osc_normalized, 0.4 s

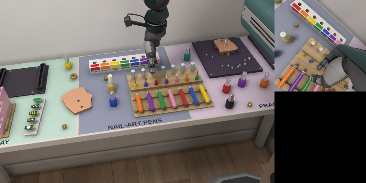R 317 358 94, -59 8 -80, 80 -8 -59, 8, tips 15 31 124, 15 63 125, 6 44 75. Base. Camera -391 500 674, 72 -9 -68, -17 -98 -5

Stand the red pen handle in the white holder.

[-0.120, -0.190, -0.055, -0.335, 0.185, -0.621, 0.83, 0.000, 0.000, 0.000, 0.000, 0.000, 0.000, 0.000, 0.000, 0.000, 0.000, 0.000, 0.000]
